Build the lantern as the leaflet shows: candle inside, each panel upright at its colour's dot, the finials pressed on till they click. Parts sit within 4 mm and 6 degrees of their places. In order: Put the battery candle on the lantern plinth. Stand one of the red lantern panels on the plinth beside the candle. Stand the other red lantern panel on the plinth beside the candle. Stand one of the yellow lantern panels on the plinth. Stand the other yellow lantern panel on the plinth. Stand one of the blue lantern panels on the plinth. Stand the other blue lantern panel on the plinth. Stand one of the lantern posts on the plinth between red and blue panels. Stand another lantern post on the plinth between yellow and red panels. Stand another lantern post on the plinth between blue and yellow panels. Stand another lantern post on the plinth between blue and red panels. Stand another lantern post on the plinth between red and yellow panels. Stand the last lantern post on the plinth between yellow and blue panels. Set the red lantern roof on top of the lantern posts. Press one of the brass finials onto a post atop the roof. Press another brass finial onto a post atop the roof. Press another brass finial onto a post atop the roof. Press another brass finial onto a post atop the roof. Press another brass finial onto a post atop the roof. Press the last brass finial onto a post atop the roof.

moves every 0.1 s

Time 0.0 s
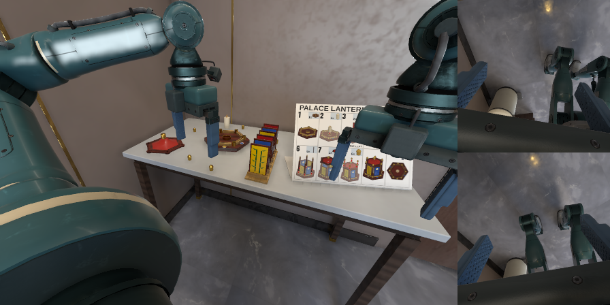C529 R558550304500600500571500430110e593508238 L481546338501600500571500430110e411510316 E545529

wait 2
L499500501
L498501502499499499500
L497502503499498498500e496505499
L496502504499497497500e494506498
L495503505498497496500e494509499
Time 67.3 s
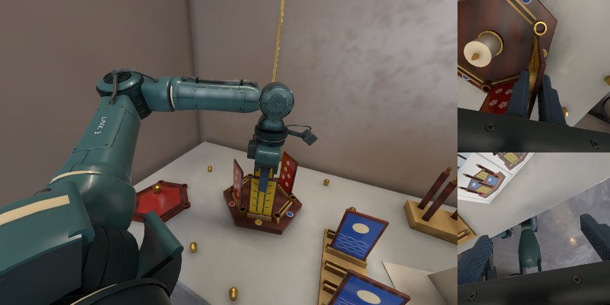C529 R596566242500600500571500430110e618527171 L522574336499600500477499403012e448519342 E545529

L500479500
L501472499500500500516
L506471489500501500500
L512475479500502500500
L519482467500504500500e523480494
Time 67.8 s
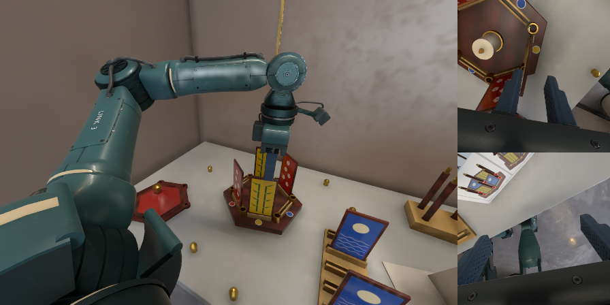C529 R596566242500600500571500430110e618527171 L524561332499600500476499403028e451514340 E545529

L524489458500506500500e529478493
L525495454500507500500e534481493
L526498454500507500500e536484492
L526499453500507500500e538485489
L526500453500508499500e539487487
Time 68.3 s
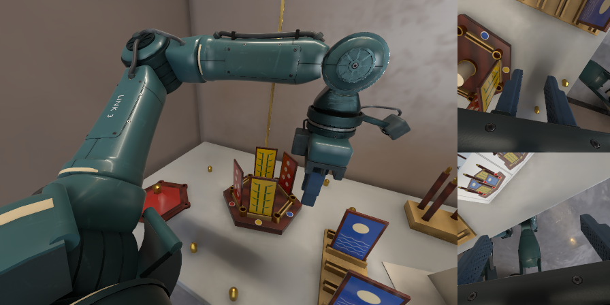C529 R596567242500600500571500430110e618527171 L538558308499600500464500407028e469504336 E545529

L526502454499508499500e539488485
L526504455499507499500
L524509458500506500500
L521513463500505500500
L514514476
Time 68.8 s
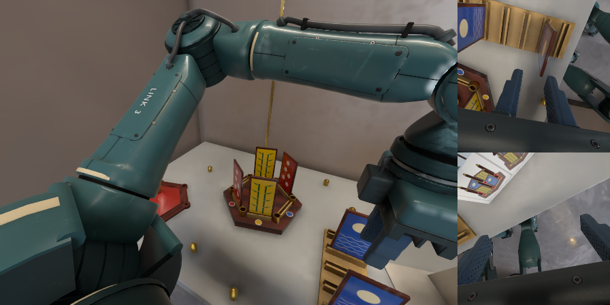C529 R596567242500600500571500430110e618527171 L551561284499600501453500412028e491500327 E545529

L507514488
L502509496499500499500e503500498
hold
L500500500
hold
L500501500
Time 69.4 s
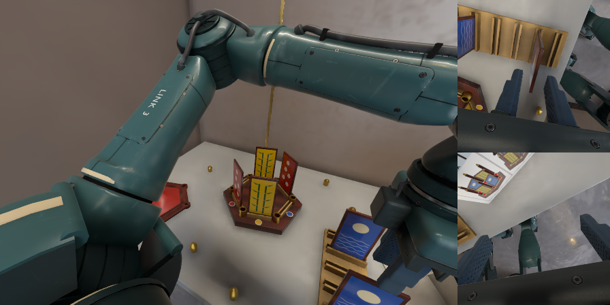C529 R596566242500600500571500430110e618527171 L553565281500600500452500412028e494500326 E545529

L499507499
L498515499
L498522499
L498526499
L499521500
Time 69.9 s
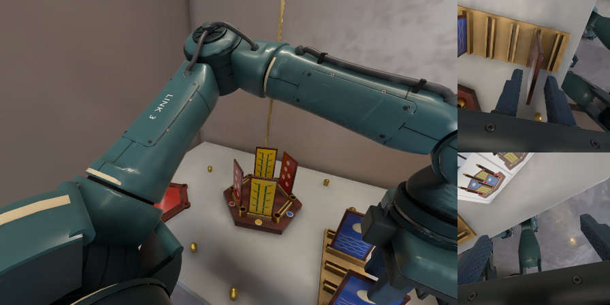C529 R596566242500600500571500430110e618527171 L552574281500600500452500412028e496503327 E545529

L500512500
L500506500
L500504500
L500502500
hold
